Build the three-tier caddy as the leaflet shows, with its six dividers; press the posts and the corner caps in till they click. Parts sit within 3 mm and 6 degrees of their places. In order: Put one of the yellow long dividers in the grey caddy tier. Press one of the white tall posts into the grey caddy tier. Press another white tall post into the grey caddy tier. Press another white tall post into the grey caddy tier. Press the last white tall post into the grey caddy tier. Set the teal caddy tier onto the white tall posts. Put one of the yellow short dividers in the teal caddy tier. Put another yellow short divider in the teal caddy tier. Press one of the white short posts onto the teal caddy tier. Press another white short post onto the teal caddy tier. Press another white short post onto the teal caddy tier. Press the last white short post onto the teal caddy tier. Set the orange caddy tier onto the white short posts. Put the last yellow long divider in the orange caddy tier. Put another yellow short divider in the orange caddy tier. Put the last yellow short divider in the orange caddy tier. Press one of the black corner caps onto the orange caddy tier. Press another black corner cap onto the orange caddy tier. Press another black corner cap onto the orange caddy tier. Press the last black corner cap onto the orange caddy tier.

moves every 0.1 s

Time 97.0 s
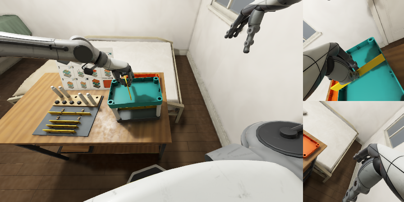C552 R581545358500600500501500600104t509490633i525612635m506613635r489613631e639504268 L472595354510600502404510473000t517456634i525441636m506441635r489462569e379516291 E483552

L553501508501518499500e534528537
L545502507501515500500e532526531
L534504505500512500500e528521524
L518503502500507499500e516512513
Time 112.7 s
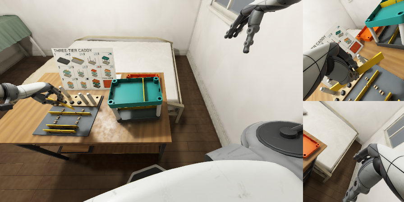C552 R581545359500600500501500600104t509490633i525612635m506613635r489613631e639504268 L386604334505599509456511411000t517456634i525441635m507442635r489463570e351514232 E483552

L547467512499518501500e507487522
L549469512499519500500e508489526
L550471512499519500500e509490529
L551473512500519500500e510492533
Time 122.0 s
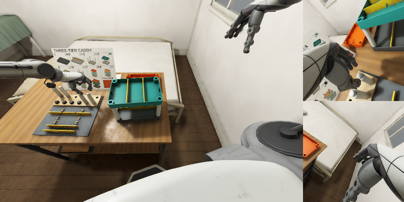C552 R581545358500600500501500600104t509490633i525612635m506613635r489613631e639504267 L401618363500600500433500425033t515474634i526424635m507424635r489457571e363522273 E483552

L500500499
hold
hold
L501500499
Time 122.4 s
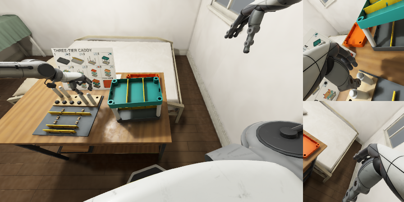C552 R581545358500600500501500600104t509490633i525612635m506613635r489613631e639504267 L401618363500600500433500426033t515474634i526424635m507424635r489457571e363522273 E483552

hold
hold
hold
L500510499
L499521500500499500500
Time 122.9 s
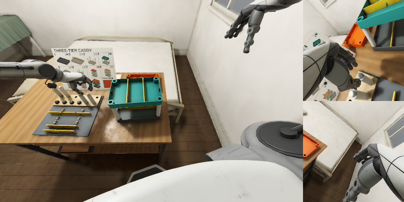C552 R581545358500600500501500600104t509490633i525612635m506613635r489613631e639504268 L401619364500600500433500426033t515474634i526424635m507424635r489457571e363523274 E483552

L499531500
L499534499
L500531498e503519510
L500523499e503515508
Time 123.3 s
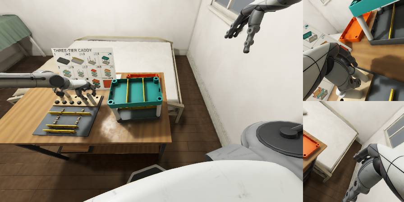C552 R581545358500600500501500600104t509490633i525612635m506613635r489613631e639504267 L401633364500600500434500425033t515474634i526424635m507424635r489457571e364531278 E483552

L500511499e502509505
L500504498500500500500e501504502
hold
hold
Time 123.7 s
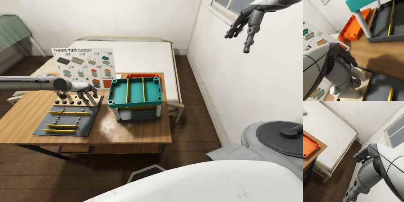C552 R581545358500600500501500600104t509490633i525612635m506613635r489613631e639504267 L401636364500600500434500425033t515474634i526424635m507424635r489457571e364532279 E483552

L500499499
hold
L500498499
hold
L500498498
hold
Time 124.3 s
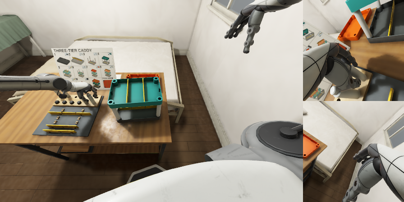C552 R581545358500600500501500600104t509490633i525612635m506613635r489613631e639504267 L401636364500600500434500425033t515474634i526424635m507424635r489457571e364532279 E483552

L500499499
hold
Lt503485500i501508500m500508501
Lt503480499i500510500m500512498
Lt503480498i500510499m500513497
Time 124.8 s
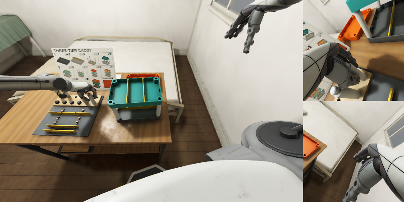C552 R581545358500600500501500600104t509490633i525612635m506613635r489613631e639504267 L401636364500600500434500425018t516464635i526430636m507430636r489457571e364532279 E483552

Lt503482496i498512498m499514495
Lt505472491i498513497m499515494
Lt506468489
Lt506467488m500512494
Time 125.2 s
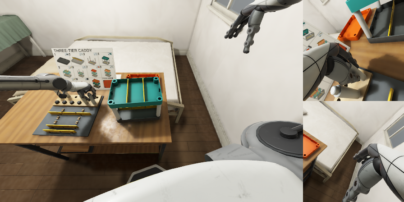C552 R581545358500600500501500600104t509490633i525612635m506613635r489613631e639504268 L401635364500600500434500425014t516463636i527431636m506432636r489457571e364532279 E483552

Lt507466487
Lt507466486
L500500499
hold
hold
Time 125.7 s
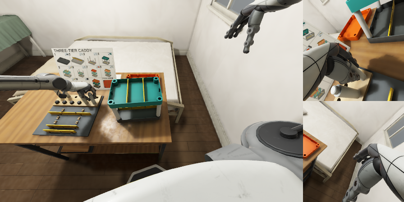C552 R581545358500600500501500600104t509490633i525612635m506613635r489613631e639504268 L401635364500600500434500425014t517461636i527430637m507430636r489457571e364532279 E483552

L500489499
L500476499
L500461499e498480491
L500451499e498475488
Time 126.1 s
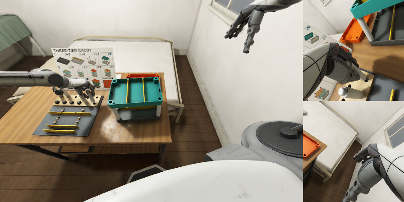C552 R581545358500600500501500600104t509490633i525612635m506613635r489613631e639504267 L401627364500600500434500425014t517460636i527429637m507430636r489457571e364527276 E483552

L501445499e498474486
L500443499e498476486
L501443499e499478487
L504444500e501479488
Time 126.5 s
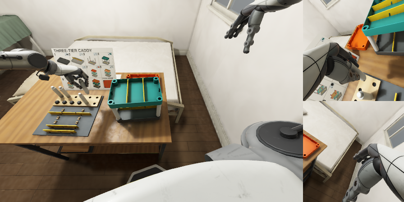C552 R581545358500600500501500600104t509490633i525612635m506613635r489613631e639504268 L401605364500600500434500425014t517460636i527429637m507430636r489457571e363516270 E483552

L513447501e506477494
L525453502e511477502
L539466504e517477511
L549480506e523479519
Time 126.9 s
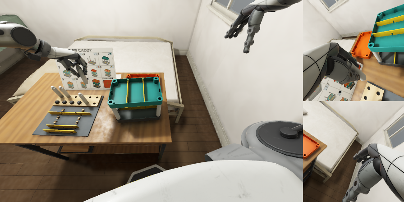C552 R581545358500600500501500600104t509490633i525612635m506613635r489613631e639504268 L411586365500600500434500425014t517460636i527429637m507430636r489457571e367506269 E483552

L555492507499499501500
L556498506
L556500505e534482527
L555499505e538481527
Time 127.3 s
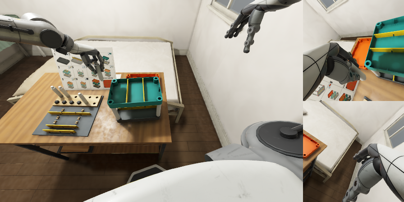C552 R581545358500600500501500600104t509490633i525612635m506613635r489613631e639504268 L433584368499600499435498424014t517460636i527429637m507430636r489457571e379497279 E483552

L555499505500500500500
L555500506
L555500506500499500500e549484525
L555500506e552484522
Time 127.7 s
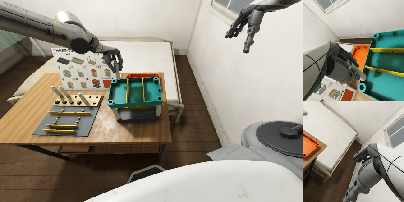C552 R581545358500600500501500600104t509490633i525612635m506613635r489613631e639504268 L456584371499600498435497424014t517460636i527429637m507430636r489457571e397490289 E483552

L555499506501499500500e553488520
L555500506e551493519
L555499506e550497517
L554499506500500501500e548501516
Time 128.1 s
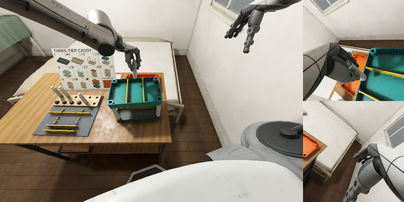C552 R581545358500600500501500600104t509490633i525612635m506613635r489613631e638504268 L479585374498600498436497423014t517460636i527429637m507430636r489457571e418486297 E483552

L554500506500499501500e546505515
L554499506e544507514
L547501504
L536501503
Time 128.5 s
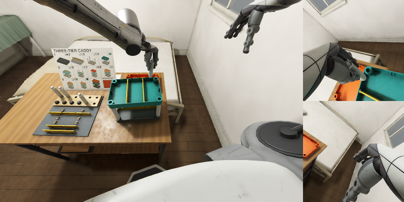C552 R581545358500600500501500600104t509490633i525612635m506613635r489613631e638504268 L501585377497600497436496423014t517460636i527429637m507430636r489457571e435488302 E483552

L519501501
L506499500
hold
hold
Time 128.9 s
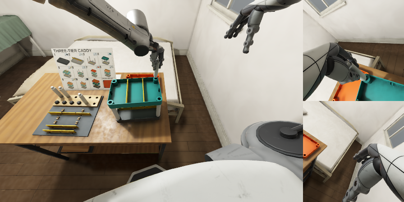C552 R581545358500600500501500600104t509490633i525612635m506613635r489613631e638504268 L506586378497600497437496423014t517460636i527429637m507430636r489457571e439489303 E483552

hold
hold
L499500498
hold
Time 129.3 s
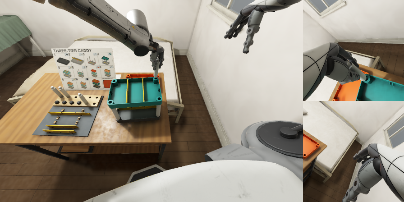C552 R581545358500600500501500600104t509490633i525612635m506613635r489613631e638504268 L506586378497600498436496423014t517460636i527429637m507430636r489457571e439489303 E483552

hold
L499499497
hold
hold
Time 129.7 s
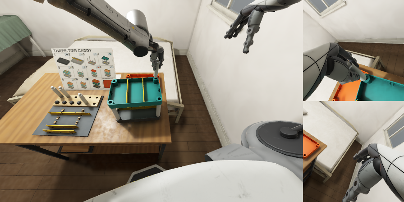C552 R581545358500600500501500600104t509490633i525612635m506613635r489613631e638504268 L506586377497600498436496423014t517460636i527429637m507430636r489457571e439489303 E483552

L497501498502499496500e498501500
L496504495503500492500e467518508
L496505495503500492500e453530513
L495505498e465529512
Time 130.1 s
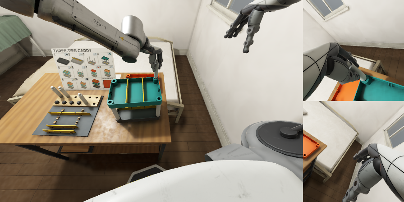C552 R581545358500600500501500600104t509490633i525612635m506613635r489613631e638504268 L505587377505600501437504422014t517460636i527429637m507430636r489457571e429494305 E483552

L497507499e486519508
L501510498e495514506
L502508497e499510505
L499508498e500508504
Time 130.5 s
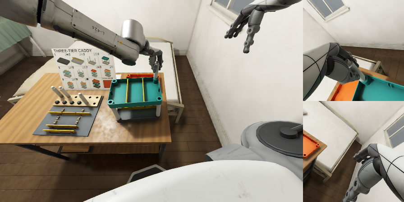C552 R581545358500600500501500600104t509490633i525612635m506613635r489613631e638504268 L506589377506600502437505423014t517459635i528429637m507429636r489457571e424499307 E483552

Le501506503
hold
L498507499
L499504499
